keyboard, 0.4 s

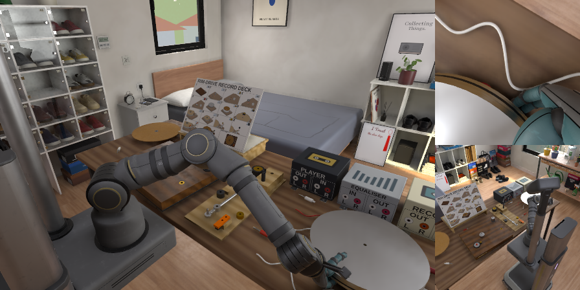R 300 584 464, 83 19 52, -16 98 -10, 61, tips 13 3 104, 18 77 105, 3 76 105. Base. Camera 1417, -1 44 90, 100 2 0

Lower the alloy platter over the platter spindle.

> a7 r7 s4 i8 l13 x1 index 0 -1 0
